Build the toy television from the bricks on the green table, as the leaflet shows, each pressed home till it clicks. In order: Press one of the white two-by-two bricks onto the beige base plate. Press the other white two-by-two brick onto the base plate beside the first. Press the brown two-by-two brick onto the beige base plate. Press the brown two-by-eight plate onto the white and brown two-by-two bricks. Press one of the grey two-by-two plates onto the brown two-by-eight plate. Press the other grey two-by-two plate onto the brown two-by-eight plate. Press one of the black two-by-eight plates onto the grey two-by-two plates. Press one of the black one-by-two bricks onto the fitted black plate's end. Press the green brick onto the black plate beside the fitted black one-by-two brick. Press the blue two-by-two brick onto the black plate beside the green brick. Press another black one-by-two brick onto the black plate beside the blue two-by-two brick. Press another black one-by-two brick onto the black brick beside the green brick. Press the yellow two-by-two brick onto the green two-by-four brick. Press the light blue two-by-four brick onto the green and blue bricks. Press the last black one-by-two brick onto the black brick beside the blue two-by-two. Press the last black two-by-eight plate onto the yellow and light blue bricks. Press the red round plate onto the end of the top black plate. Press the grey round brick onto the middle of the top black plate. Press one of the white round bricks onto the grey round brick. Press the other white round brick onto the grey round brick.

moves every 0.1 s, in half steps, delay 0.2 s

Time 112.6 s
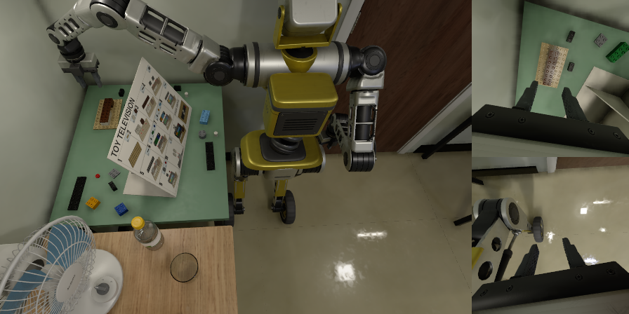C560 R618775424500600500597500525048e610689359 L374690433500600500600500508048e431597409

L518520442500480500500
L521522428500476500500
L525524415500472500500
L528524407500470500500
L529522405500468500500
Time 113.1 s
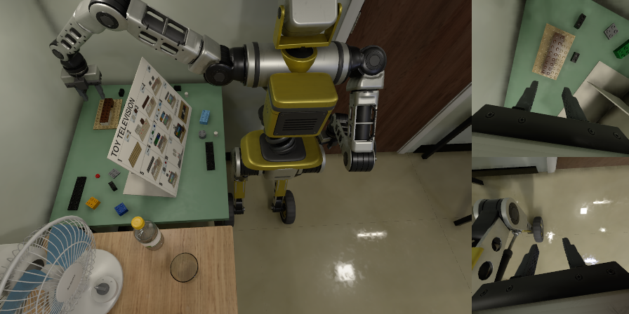C560 R618775424500600500597500525048e610689359 L378694420500600500597500523048e432595404

L529522405498468500500
L530524405498468500500e505498474
L529524405500468500500e506502471
L529524405500470500500
L528526407500470500500
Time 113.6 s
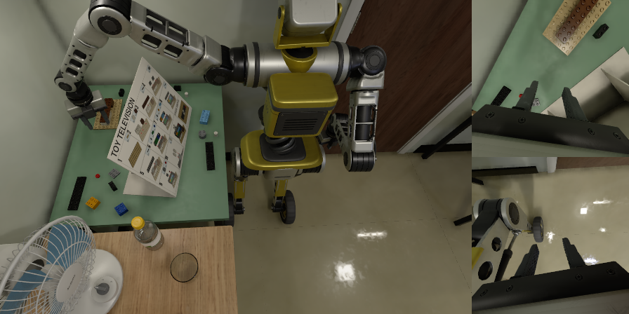C560 R618775424500600500597500525048e610689359 L386701394500600500586500551048e435593394

L528530409498470500500
L525536419498472500500
L519538432500474500500
L514542453500478500500
L507542475498484500500
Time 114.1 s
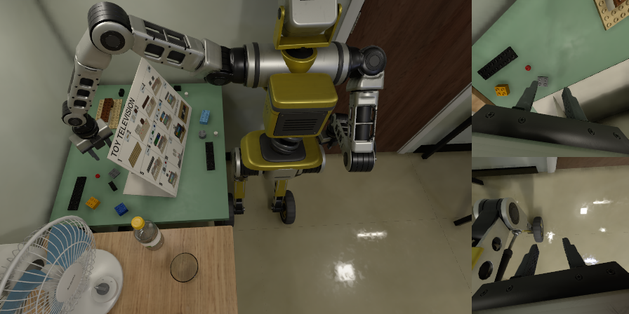C560 R618775424500600500597500525048e610689359 L394709369500600500568500573048e435597383

L503532490498492500500
L500522498
hold
L498504500
L498500500
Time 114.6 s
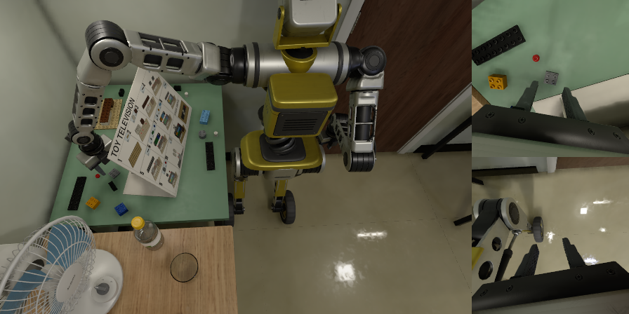C560 R618775424500600500597500525048e610689359 L396718362500600500558500581048e432604380

hold
hold
hold
L500514502
L501530504
L499542504
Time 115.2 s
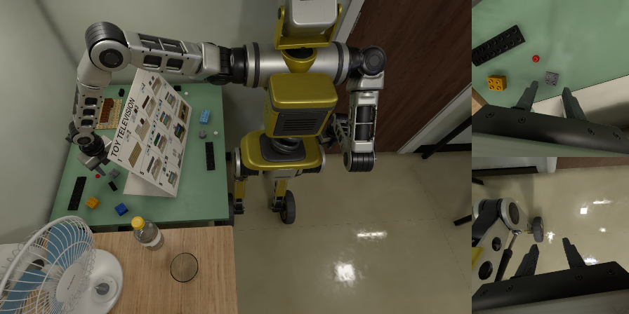C560 R618775424500600500597500525048e610689359 L396719362500600500558500581048e432604380

L500544502
L500538500
L500526500
L500512500
hold
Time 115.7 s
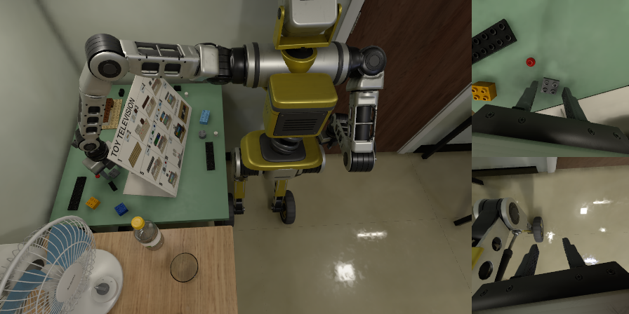C560 R618775424500600500597500525048e610689359 L396729363500600500558500581048e429612379

hold
L500500500500500500460
L500500500500500500460
L500500500500500500460
L500500500500500500490
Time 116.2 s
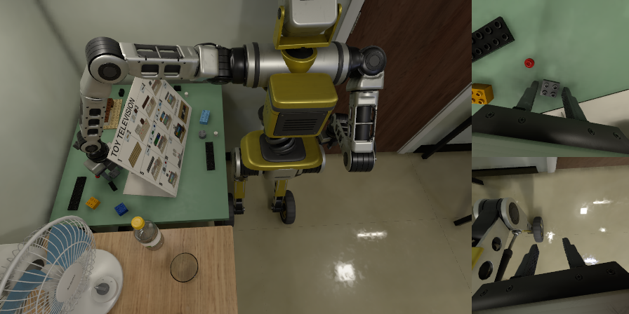C560 R618775424500600500597500525048e610689359 L396731363500600500558500581033e428613379

L500500500500500500490
L500500500500500500490
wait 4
L500484500
L500466500
L497452510500508500500
L491446523500516500500
L483452550500524500500
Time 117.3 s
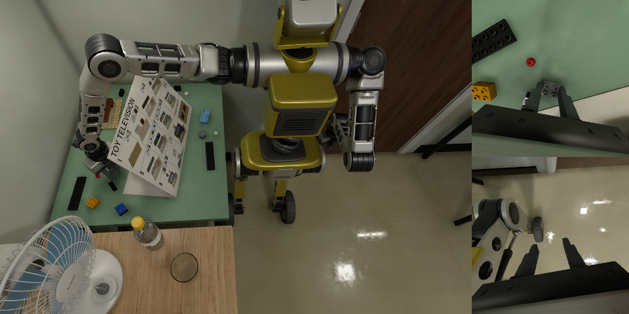C560 R618775424500600500597500525048e610689359 L396727363500600500558500581031e429610379

L476464576500530500500
L470476591500534500500
L467482597500536500500
L467484599500536500500
L467484599502536500500
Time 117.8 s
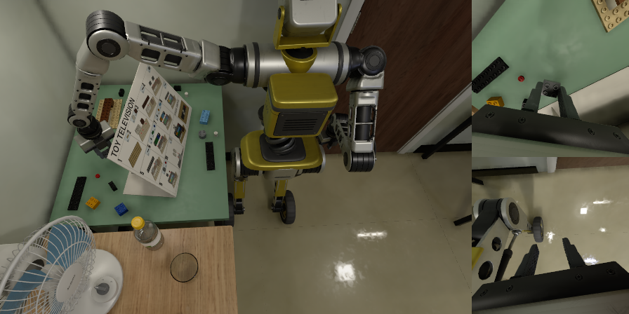C560 R618775424500600500597500525048e610689359 L390716378499600499576501565031e431601387

L467484597502536500500
L467486597500536500500
L467488599500534500500
L469494597500534500500
L471506583500532500500
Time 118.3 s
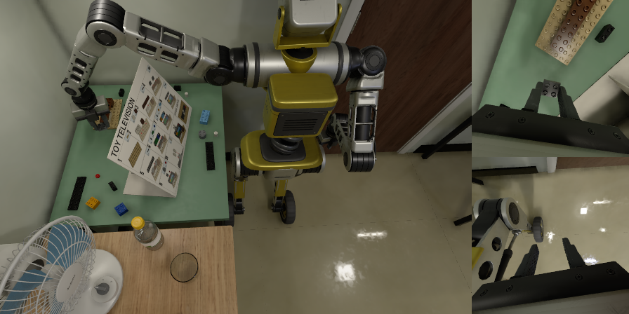C560 R618775424500600500597500525048e610689359 L380711408500600499595501532031e428603400

L477522568502528500500
L487534541502518500500
L494538515500510500500
L500534502
L500524500
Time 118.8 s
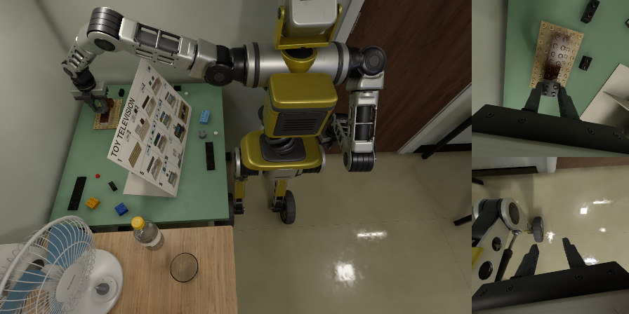C560 R618775424500600500597500525048e610689359 L375715425500600499600500509031e424611404

L500512500
hold
hold
hold
hold
hold
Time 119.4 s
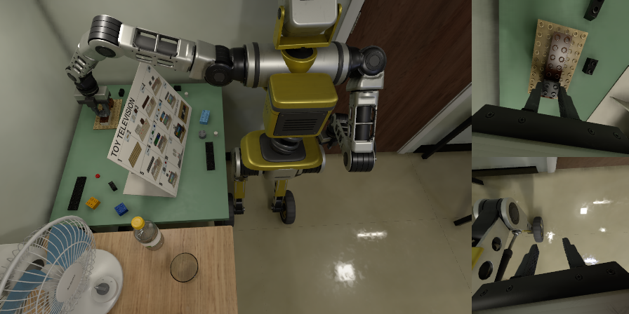C560 R618775424500600500597500525048e610689359 L374720425500600499600500508031e422616404

hold
L500504500
L500508500
L500510500
L500508500
L500512500
L500518500
L500524500
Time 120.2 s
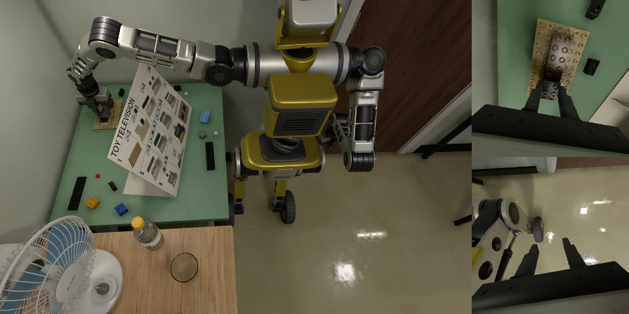C560 R618775424500600500597500525048e610689359 L374722425500600499600500508031e422617404

L500528500
L500520500
L500518500
L500510500
L500502498500500500500
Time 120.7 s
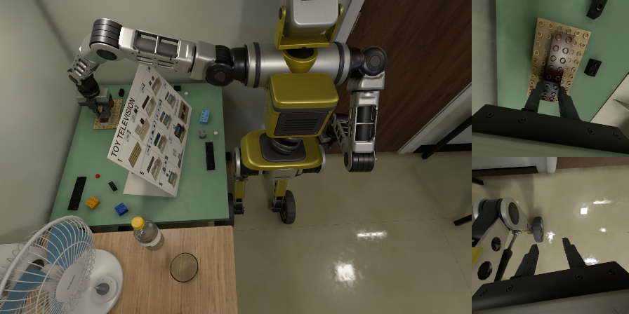C560 R619775424500600500597500525048e610689359 L374723425499600499600501508031e422618404

hold
L500500500
hold
hold
L500500500500500500540
L500500500500500500540
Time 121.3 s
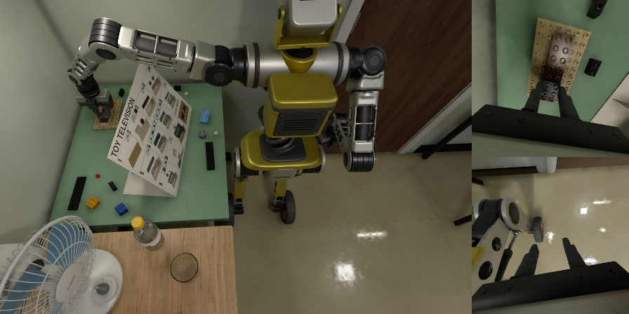C560 R618775424500600500597500525048e610689359 L374723425499600499600501508031e422618404

L500500500500500500527
hold
L500492500
L500474500500498500500
L507458509500488500500e513462512
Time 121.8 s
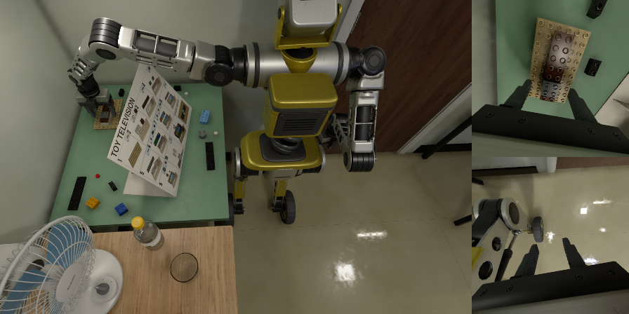C560 R618775424500600500597500525048e610689359 L374723425499600499600501508072e422618404

L521452525500470500500
L536458545500456500500
L552474565500446500500
L563488577500442500500
L566494579500440500500
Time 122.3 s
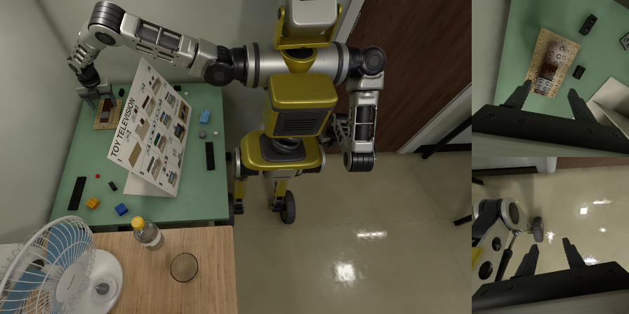C560 R618775424500600500597500525048e610689359 L379713431499600499596501528072e425607408

L566494581502440500500
L566496581502440500500
L565502577500442498500
L559510570500446498500
L545520554502454500500
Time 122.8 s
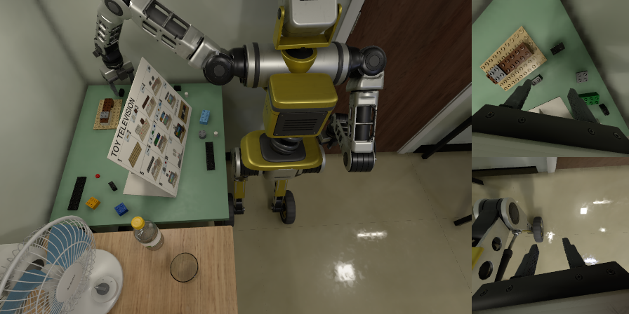C560 R618775424500600500597500525048e610689359 L396711453499600499567501574072e433599426

L526532534502464500500
L510534515500478500500
L501528504500490500500
L500516500
L500506500
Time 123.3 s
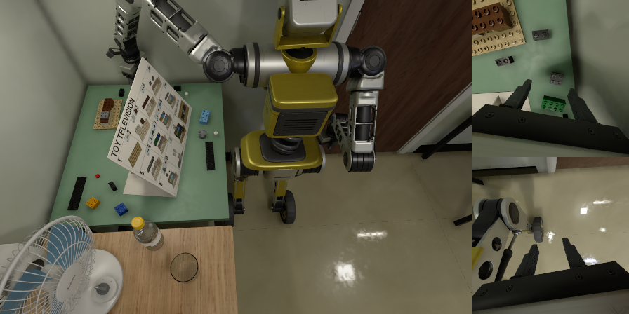C560 R618775424500600500597500525048e610689359 L406717465500600499534501594072e438602440

hold
hold
L500514502
L499530506e494524513
L499542504e492532515
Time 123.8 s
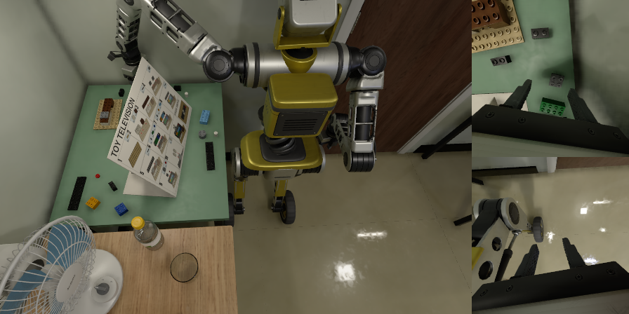C560 R618775424500600500597500525048e610689359 L406719465500600500533501594072e437604441

L502546502e491534511
L500536500e491530507
L500524500e493522505
L500512500e498508502
R500500500 Le498502500
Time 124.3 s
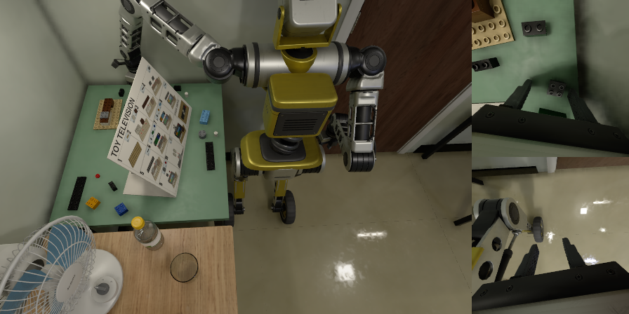C560 R618775424500600500597500525048e610689359 L406730466500600499533501594072e435612444

L500500500
hold
L500500500500500500460
L500500500500500500460
L500500500500500500460
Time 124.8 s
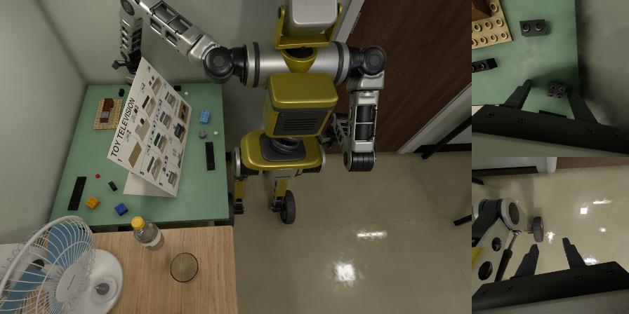C560 R618775424500600500597500525048e610689359 L406731466500600500533501594071e435613444

L500500500500500500461
hold
hold
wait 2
L500484500
L500466500500502500500
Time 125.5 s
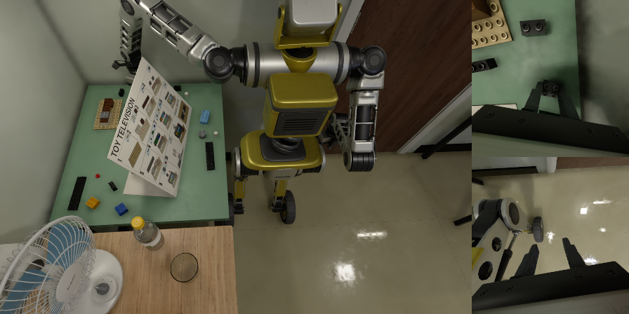C560 R618775424500600500597500525048e610689359 L406731466500600500533501594031e435613444

L494450497500514500500
L487446490500528500500
L467450476500542500500
L449458461500552500500
L435468453500556500500e474498438
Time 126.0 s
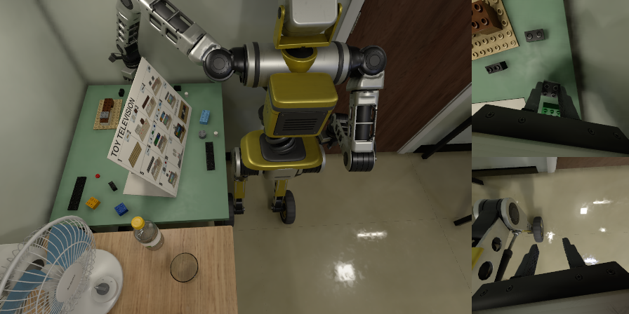C560 R618775424500600500597500525048e610689359 L405721465499600500543500590031e436605440

L434474451500556500500e474506440
L432476451500558500500
L432478451500558500500
L432482451500556502500
L435488455500554502500
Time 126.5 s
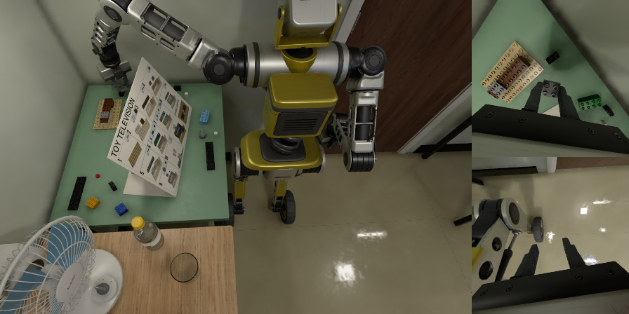C560 R618774424500600500597500525048e610689359 L388712453500600501582500557031e429605423

L450506463498546500500
L465526475498538500500
L481534488500524502500
L494534497500512502500
L500528500
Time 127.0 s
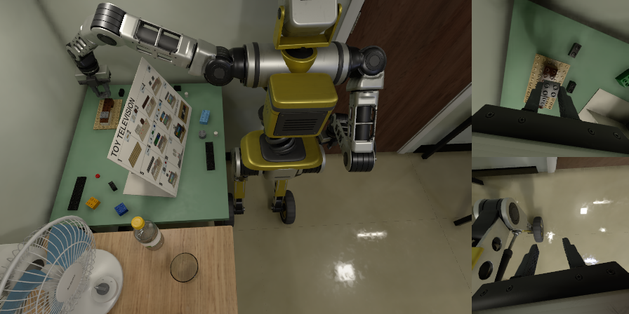C560 R618775424500600500597500525048e610689359 L374712442500600500599500514031e423614412

L500524500500502500500
hold
L500504500
hold
hold
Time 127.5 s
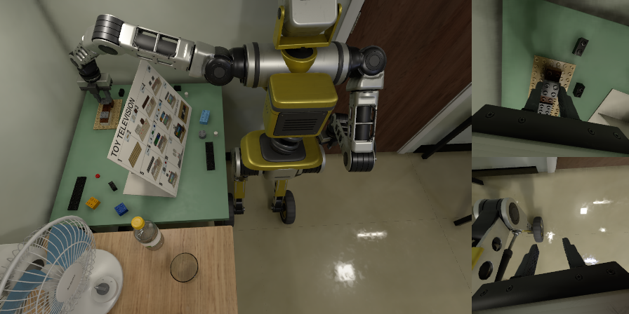C560 R618775424500600500597500525048e610689359 L373719441499600500600501508031e422619411

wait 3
L500506502
L502512502
L502514500
L502510500
L500508500
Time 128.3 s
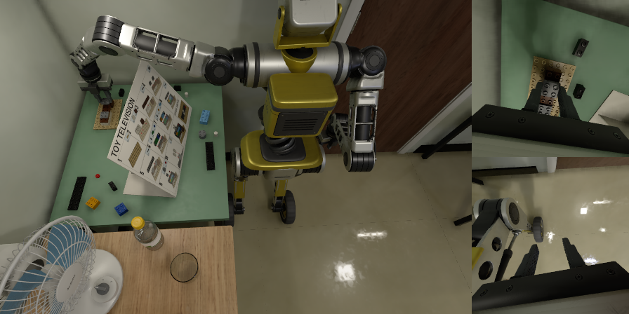C560 R618775424500600500597500525048e610689359 L373720442499600500600501508031e421620411

L500508500
L498512500
L498520500
L500524498
L500526498501500496500
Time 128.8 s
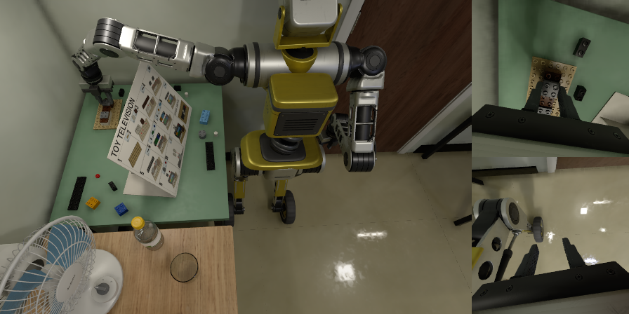C560 R618775424500600500597500525048e610689359 L373722442499600500600501508031e421622411

L500520498
hold
L500512498
L500504498500500500500
L502502498
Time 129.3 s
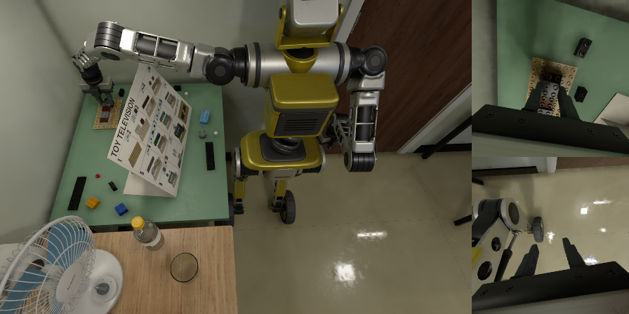C560 R619775424500600500597500525048e610689359 L373723442499600500600501508031e421624411

hold
hold
hold
L500500500500500500517
hold
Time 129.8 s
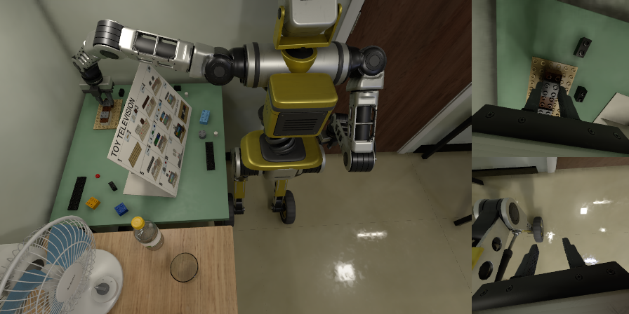C560 R618775424500600500597500525048e610689359 L373723442499600500600501508031e421623411

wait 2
L498498500
L498488500
L500474500
L502464500
L500458500
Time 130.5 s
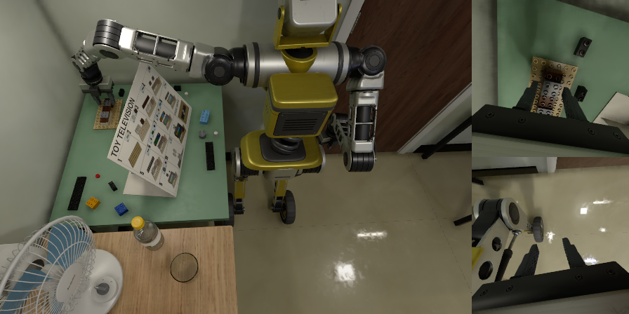C560 R618775424500600500597500525048e610689359 L373722442499600500600501508048e421622411

L500462500
L500472500
L500486500
hold
hold
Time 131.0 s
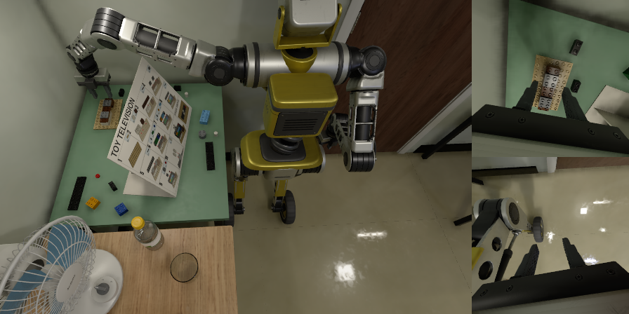C560 R618775424500600500597500525048e610689359 L373712442499600500600501508048e423614411

B500500501
B500500509
B500500525
L501500496 B500500542
R500500502 L499500496502498500500 B500500554
L498500498 B500500562
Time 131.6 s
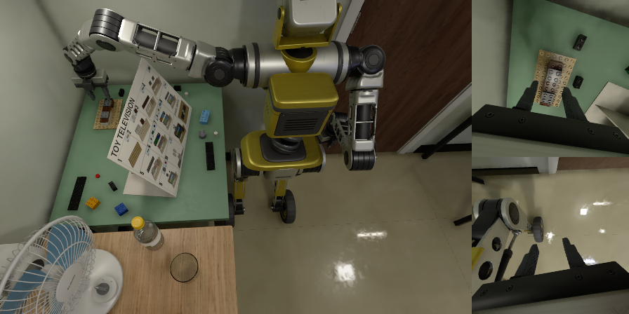C560 R617775426500600500596500528048e611689361 L372712436499600500599501511048e423614407

L500500498500500500500 B500500565
B500500562
B500500553
B500500540
L499500502 B500500523
